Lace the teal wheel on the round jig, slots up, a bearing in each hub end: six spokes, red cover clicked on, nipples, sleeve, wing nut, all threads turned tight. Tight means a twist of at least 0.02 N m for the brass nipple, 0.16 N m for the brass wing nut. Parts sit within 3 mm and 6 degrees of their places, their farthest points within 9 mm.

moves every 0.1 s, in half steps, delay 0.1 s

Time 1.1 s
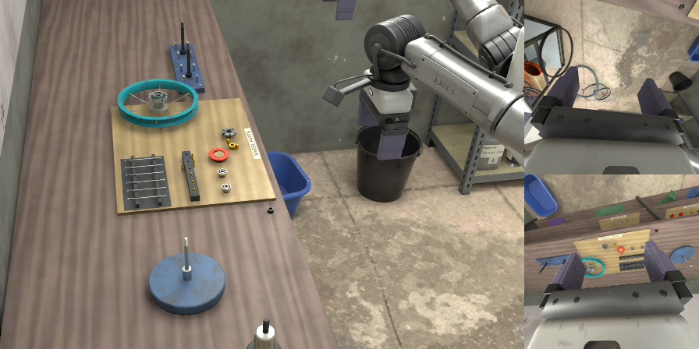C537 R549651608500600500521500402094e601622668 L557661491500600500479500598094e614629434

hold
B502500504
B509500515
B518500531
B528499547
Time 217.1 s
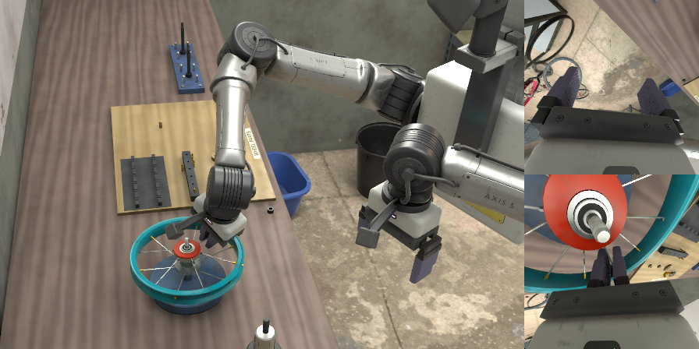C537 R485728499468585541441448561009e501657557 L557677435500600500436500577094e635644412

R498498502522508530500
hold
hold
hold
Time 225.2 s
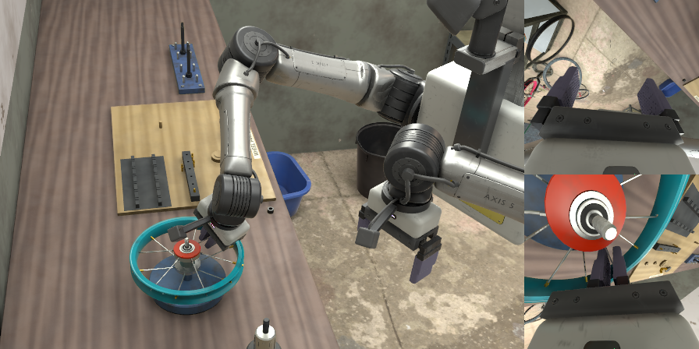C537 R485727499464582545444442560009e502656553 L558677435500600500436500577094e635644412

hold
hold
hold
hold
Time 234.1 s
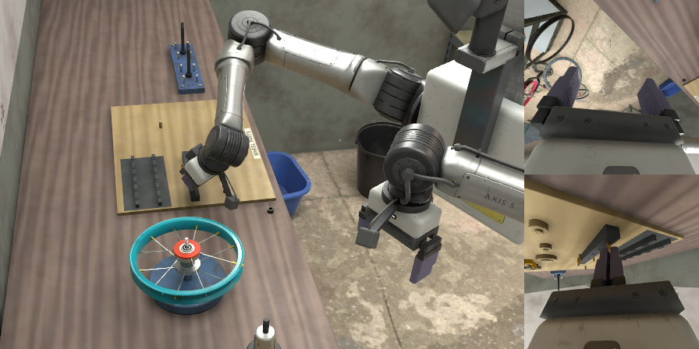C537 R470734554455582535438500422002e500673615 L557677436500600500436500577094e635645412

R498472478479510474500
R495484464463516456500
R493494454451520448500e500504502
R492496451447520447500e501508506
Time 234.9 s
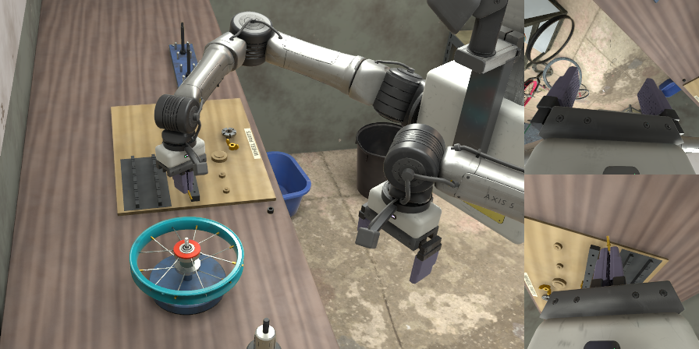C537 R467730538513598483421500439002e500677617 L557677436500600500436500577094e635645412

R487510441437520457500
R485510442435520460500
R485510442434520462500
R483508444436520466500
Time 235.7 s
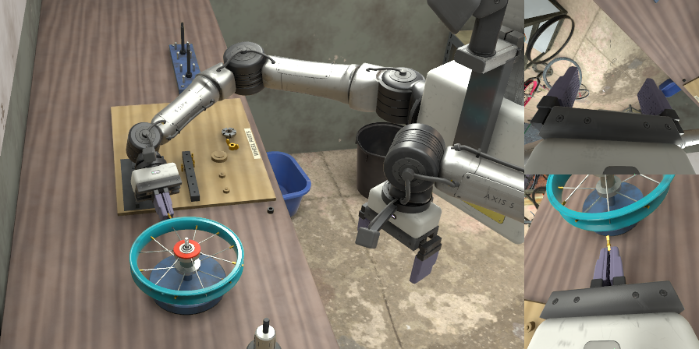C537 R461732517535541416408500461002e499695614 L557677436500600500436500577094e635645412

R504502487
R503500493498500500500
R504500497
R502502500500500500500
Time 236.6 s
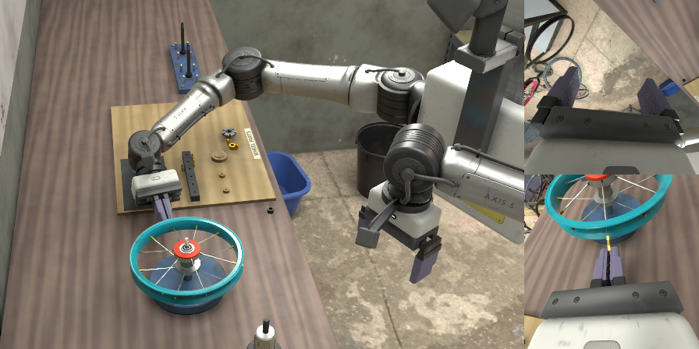C537 R462733514535538415408500462002e498695613 L557677436500600500436500577094e635645412

R504500491
R505500493
R503500495
R503500495
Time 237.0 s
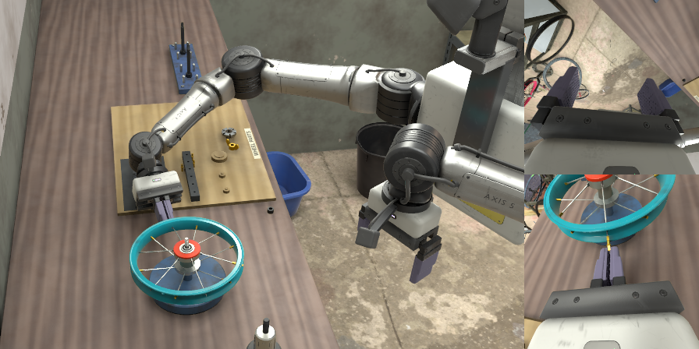C537 R463733513535539415408500462002e498695612 L557677436500600500436500577094e635645412

hold
R501500496
R499498496
hold
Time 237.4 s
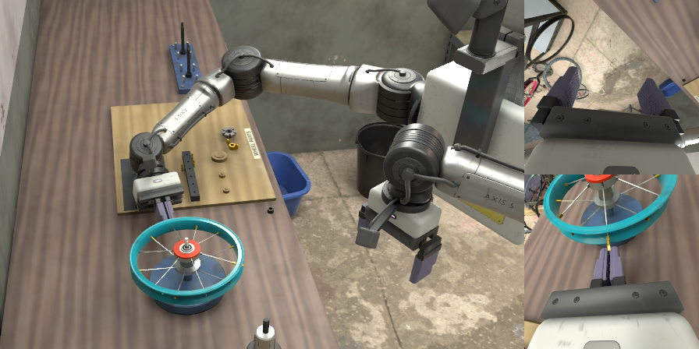C537 R463733512535539415408500462002e498695612 L557677436500600500436500577094e635645412

R499496496
R498496498
hold
hold
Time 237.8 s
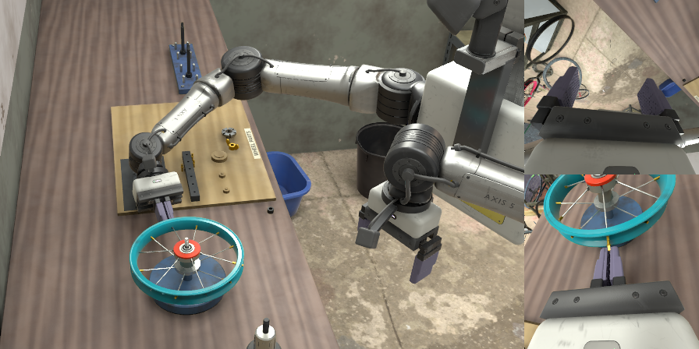C537 R463732512535539415408500461002e498695611 L557677436500600500436500577094e635645412

hold
R502500498
R503500495
R503498493
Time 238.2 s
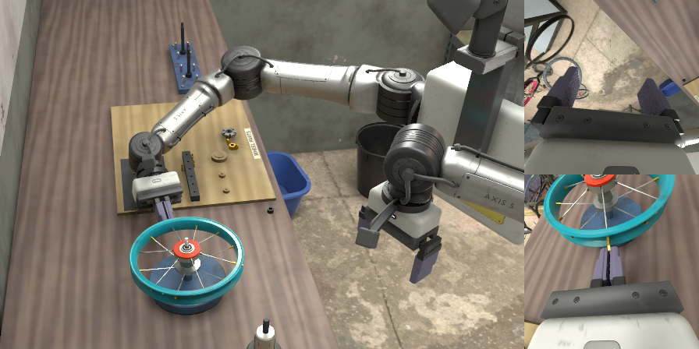C537 R463732511535539415408500462002e498695611 L557677436500600500436500577094e635645412

R503498493
hold
hold
hold
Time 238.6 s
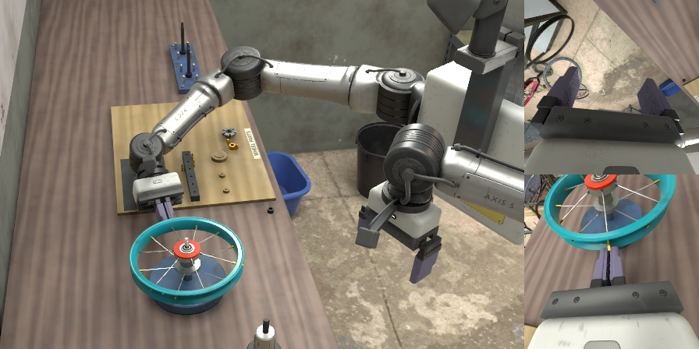C537 R463732510535539415408500462002e498695611 L557677436500600500436500577094e635645412

R499500496494504513500
R499498494487508529500
R498498492486508533500
R500498492488508531500
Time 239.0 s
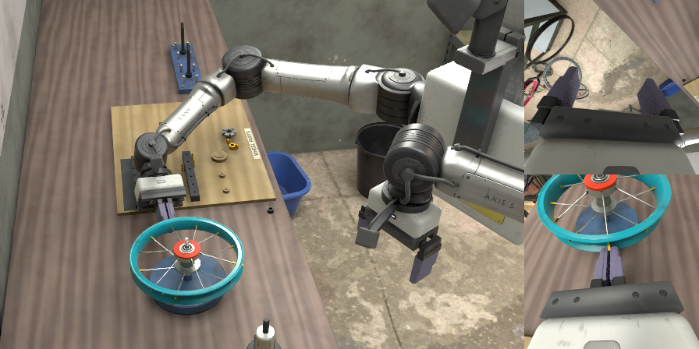C537 R463732509526538411408483466002e499695614 L557677436500600500436500577094e635645412

R500498492492504520500
R502498491497500505500
R507500493508494478500
R509500494518490456500
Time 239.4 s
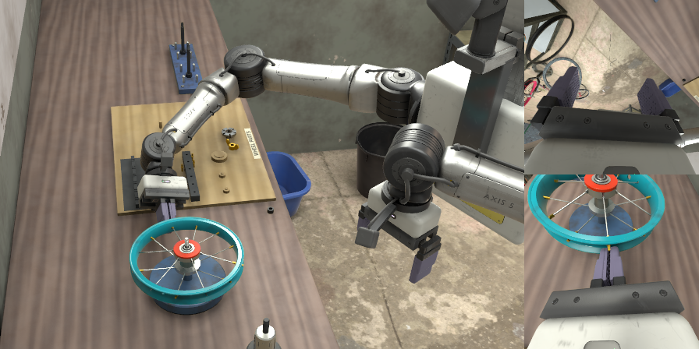C537 R463731509527538411407484465002e499696614 L557677436500600500436500577094e635645412

R509500496524486444500
R509500496525486442500e481490447
R509500496521488451500e485492452
R507500497515490464500
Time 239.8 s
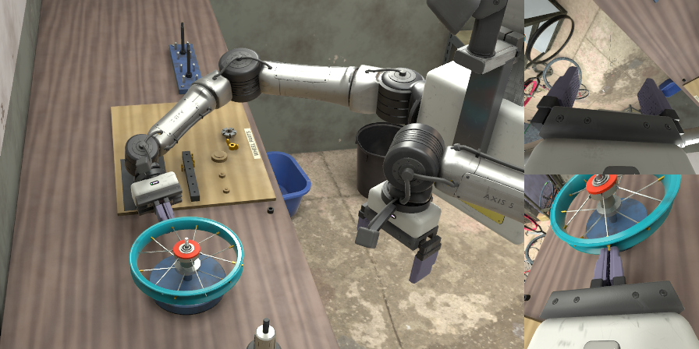C537 R464731509546538420411520458002e496694606 L557677436500600500436500577094e635645412

R506502497508494480500
R502502500
R500502502502500498500
R499502504
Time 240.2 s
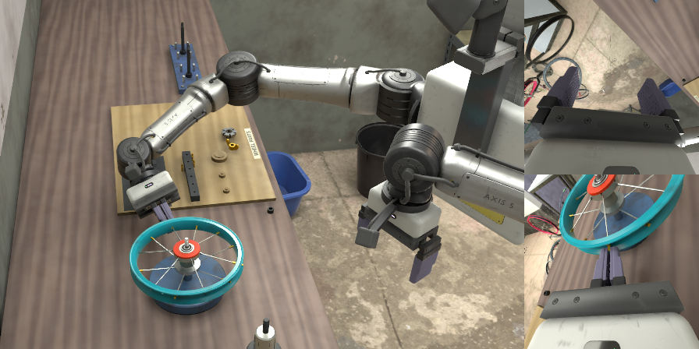C537 R464731510551537422414529457002e495694603 L557677436500600500436500577094e635645412

R499502504
R499502504
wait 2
R500500500
R502500498500500500510
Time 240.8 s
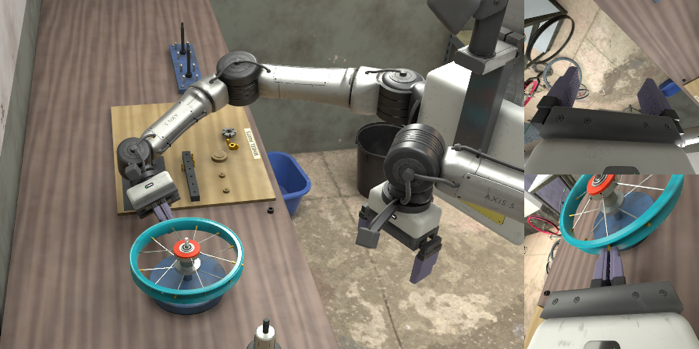C537 R465732510551537422414529457002e495694603 L557677435500600500436500577094e635645412

R502500498500500500509
hold
hold
hold
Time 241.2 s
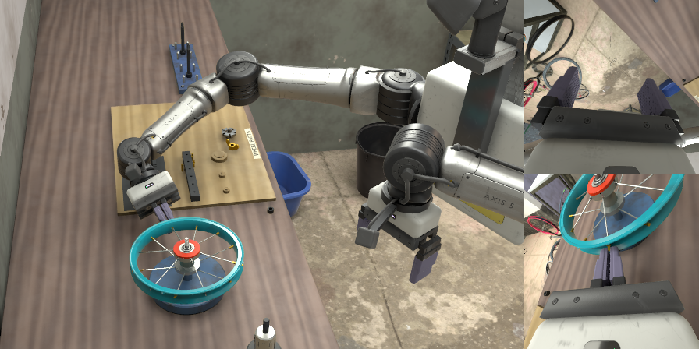C537 R465731510551537422414529457011e495694603 L557677436500600500436500577094e634645412

hold
hold
hold
R499498504
R498494509502500500500
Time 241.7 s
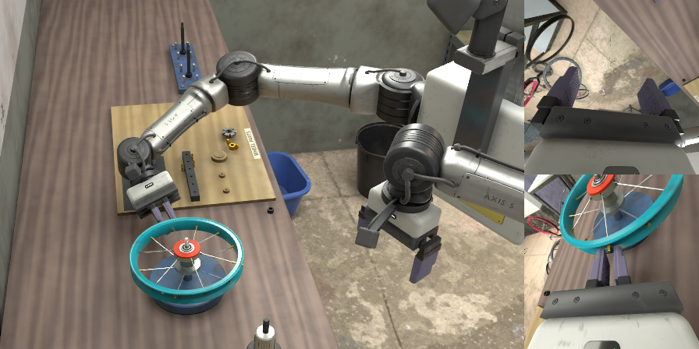C537 R465731510551537422414529457011e495694603 L557677436500600500436500577094e635645412

R494468513506500501500
R494442513513498502500
R497424507523496504500
R501426496534494506500
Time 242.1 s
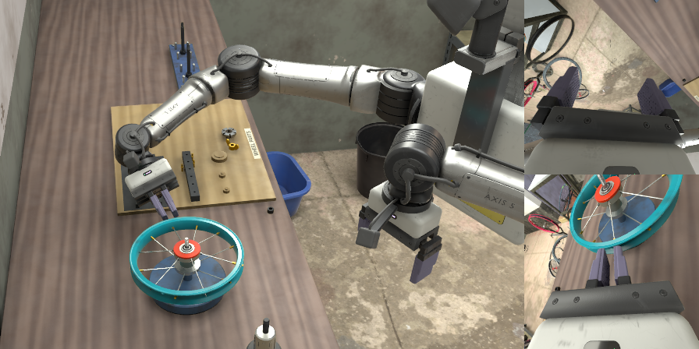C537 R464719512551547428414532460011e496688605 L557677436500600500436500577094e635645412

R507448482545492510500e494434460
R511478473554490516500e492436440
R512504469559486523500e493438422
R510518469561484531500e497440413
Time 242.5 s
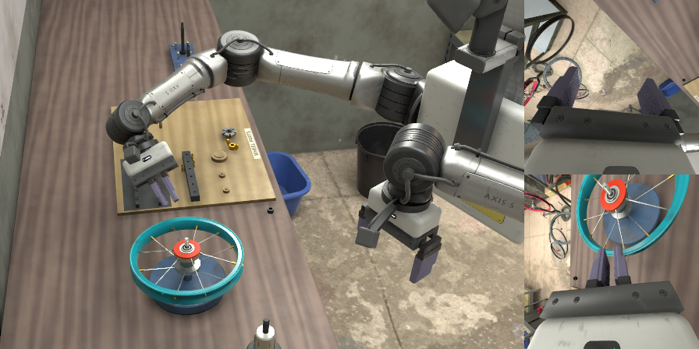C537 R466716507548576456413536466011e494676593 L557677436500600500436500577094e635645412

R510522469560480537500
R508520470559478542500
R508520468555476544500
R506518470550474545500
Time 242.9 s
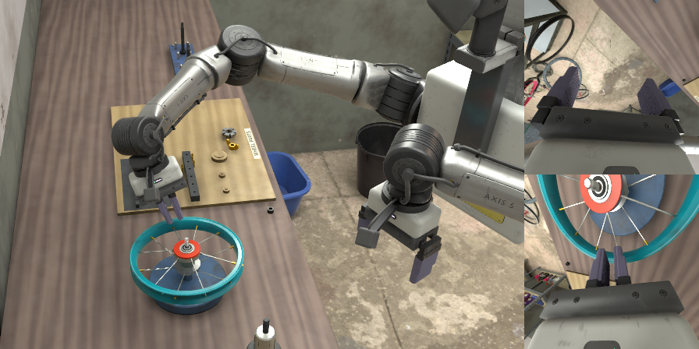C537 R467720501529596494410525465011e495665574 L557677436500600500436500577094e635645412

R504522481538476537500
R502526491523484526500
R501530504511492512500
R500530508
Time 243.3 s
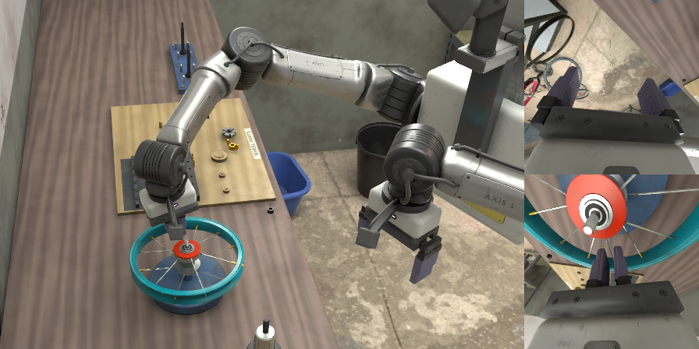C537 R468725499508598515411514457011e497662565 L557677436500600500436500577094e635645412

R500524508
R499514506500500500489
hold
hold
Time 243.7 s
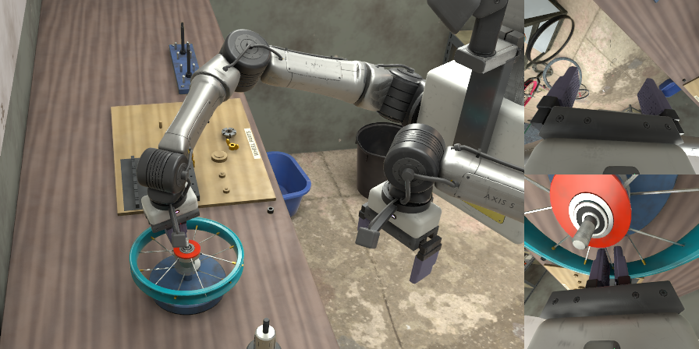C537 R468728500508598515411514457006e497663566 L557677436500600500436500577094e635645412

hold
hold
hold
R506500501501508496500
R513500504502518491500
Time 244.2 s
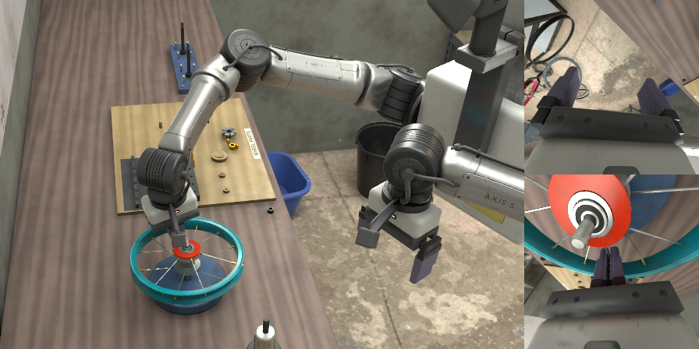C537 R468728500509598515411514458002e497663566 L557677436500600500436500577094e635645412

R522500506505532483500
R532500506506542476500
R540500505504552471500
R545500499500560467500
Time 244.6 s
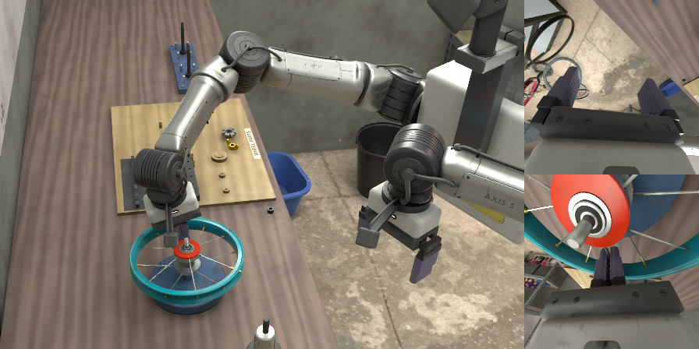C537 R474728502529595513406530486002e496666567 L557677436500600500436500577094e635645412

R546500493495562464500
R545500489493562465500
R540500484490556469500
R533498483489550476500
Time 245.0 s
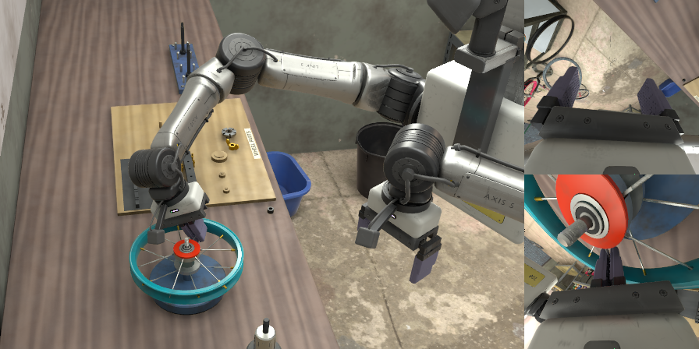C537 R482728500550586494416550521002e494670575 L557677436500600500436500577094e635645412

R524498485490538482500
R514500489493524487510
R507500495495512495507
R502500498
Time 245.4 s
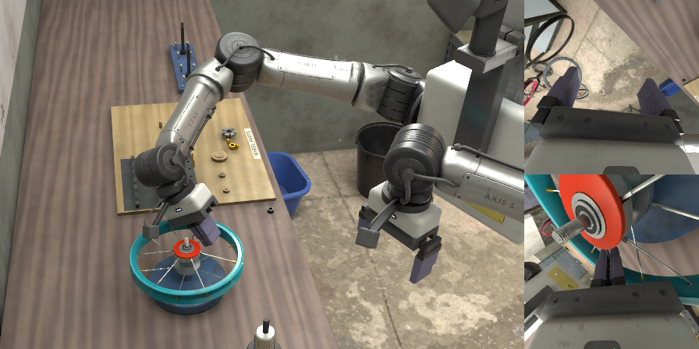C537 R487728497556579477429561536002e494672581 L557677436500600500436500577094e635645412

hold
hold
hold
hold
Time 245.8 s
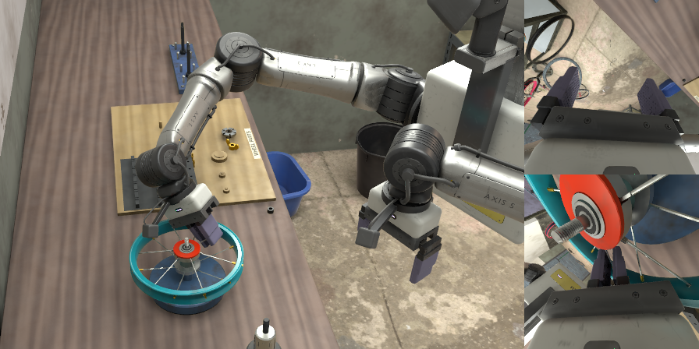C537 R487728497556579475429561536008e494672581 L557677436500600500436500577094e635645412

hold
R498502500524508528500e511450484
R496504503546516560500e517428472
R494500503563522582500e521426451
R493502505568526589500e521450429
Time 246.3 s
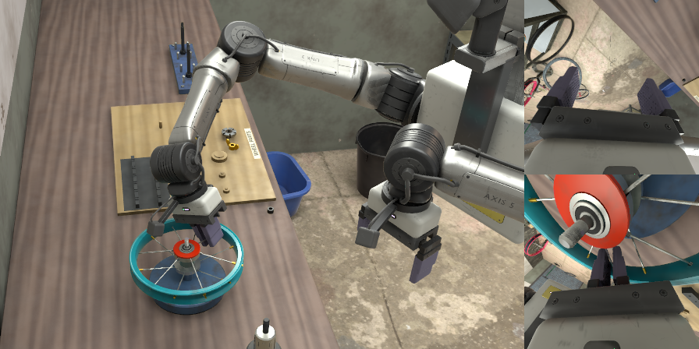C537 R486728498524597496419522555008e496662575 L557677436500600500436500577094e635645412

R493498503567526591500e521466410
R493496503562524586500e521488400
R494496501552520569500
R496496503541514551492
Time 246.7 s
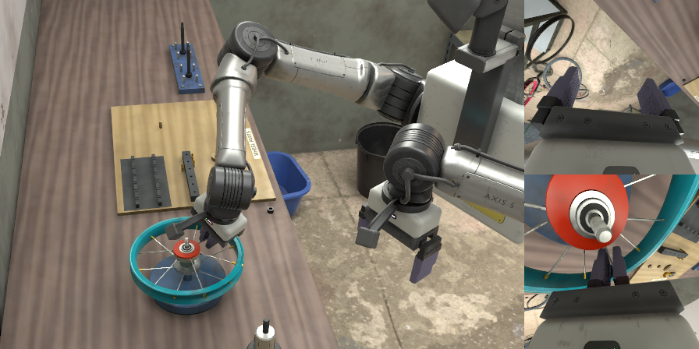C537 R485728499471588538438452562008e501657557 L557677436500600500436500577094e635645412

R498496502522508530500
hold
hold
hold
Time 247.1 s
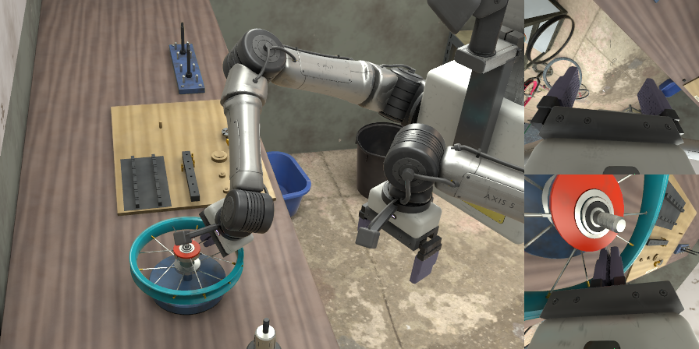C537 R484727499461579548447439559002e503656551 L557677436500600500436500577094e635645412

hold
R502502500497498493500
R502504498474490462500
R506506497447480429500
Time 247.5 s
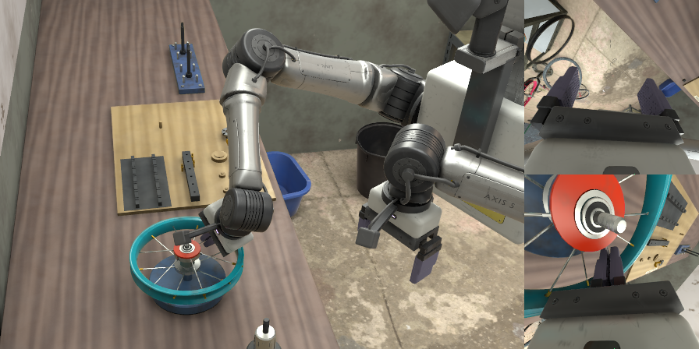C537 R485728498474589536435456562002e501657555 L558677435500600500436500577094e635645412

R506506497431474409500
R507502497427472406500
R509500494426472404500
R507498495429474410510
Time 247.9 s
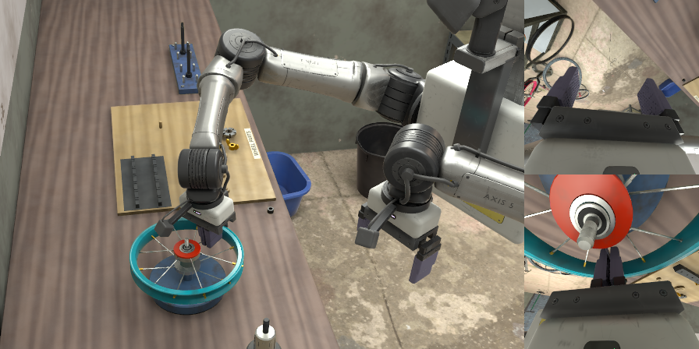C537 R486728497535593489421536549002e494672579 L557677436500600500436500577094e635645412

R504498497449484437507e490568533
R502498500475492468500
R500500500505502505500
R498504500529510535500
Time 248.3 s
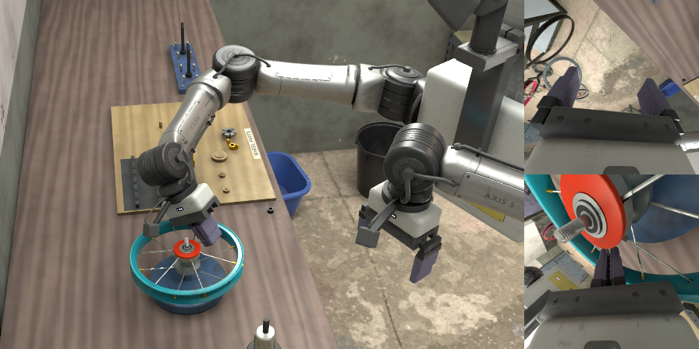C537 R486728497552583479427556540008e493680583 L557677436500600500436500577094e635644412

R496502503549518566500
R494502503563524585500e520406435
R493500503569528594500
R493496503569528593500
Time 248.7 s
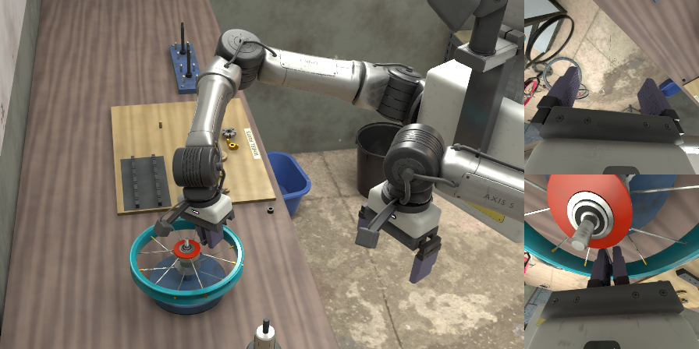C537 R485728498492598519425481563008e496664571 L557677436500600500436500577094e635645412

R493494503558522576500
R494494503544516557492
R497498505527510535500e525482438
R500498502514504518500
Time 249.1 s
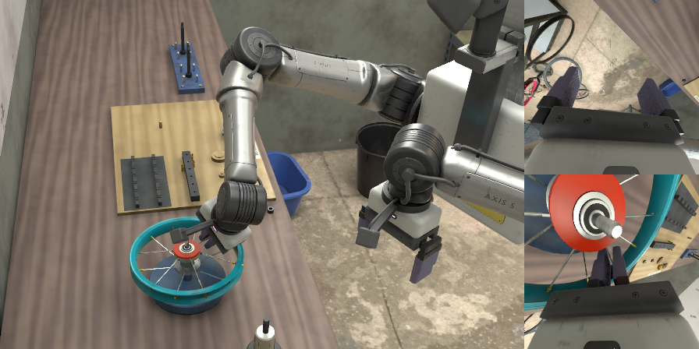C537 R484728499464581545445442560004e503656552 L557677436500600500436500577094e635645412

R500500500505502507500
hold
hold
hold
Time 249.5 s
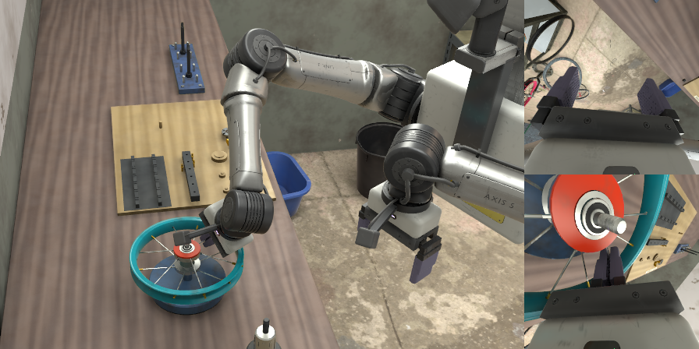C537 R484728499461579548447439559002e503655550 L557677436500600500436500577094e635645412

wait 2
R502504500472488463500
R506504497445478425500
R506504497431474407500
R507502497429474406500
